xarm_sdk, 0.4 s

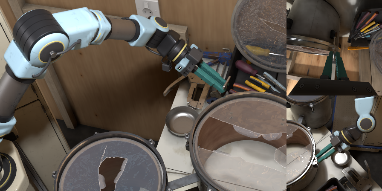R 838 -242 237, 46 -71 -53, 83 56 -2, 10. Camera 403 -951 1294, 17 59 -79, 89 -43 -13
arm.set_servo_cartesian([838.2, -242.1, 237.3, -177.9, 58.1, 125.6])
arm.set_gripper_position(104)

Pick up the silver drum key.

arm.set_servo_cartesian([841.5, -249.5, 243.8, -172.9, 56.9, 130.4])
arm.set_gripper_position(0)
